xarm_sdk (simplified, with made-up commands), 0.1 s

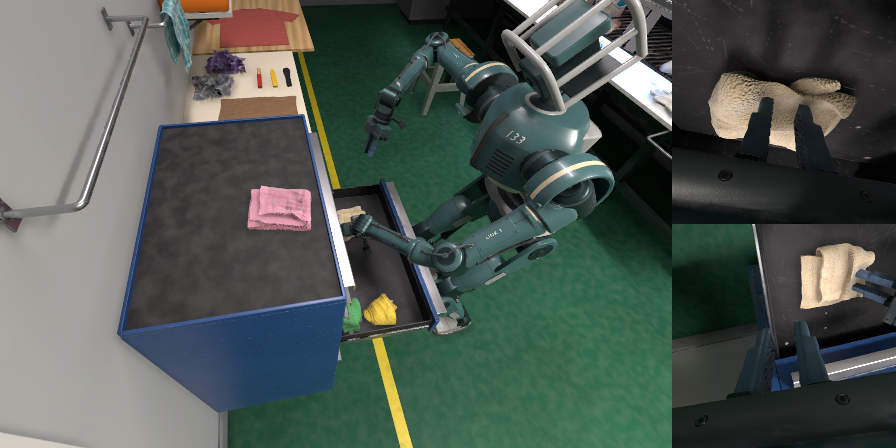R 367 -309 803, 31 20 -93, -16 97 16, 20. L 461 -98 605, 0 -55 -84, 100 0 0, 21. Base. Camera 712 651 1639, -15 -60 -79, -98 19 4
right.set_servo_cartesian([367.2, -308.9, 803.0, 170.1, 19.3, -174.2])
right.set_gripper_position(154)
left.set_servo_cartesian([461.2, -97.8, 604.6, -179.8, 33.0, 90.0])
left.set_gripper_position(161)
base.move(0.0, 0.0, 0.0)

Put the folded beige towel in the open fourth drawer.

right.set_servo_cartesian([367.4, -309.0, 802.9, 170.1, 19.3, -174.3])
left.set_servo_cartesian([461.2, -108.8, 603.6, -179.9, 33.0, 90.0])
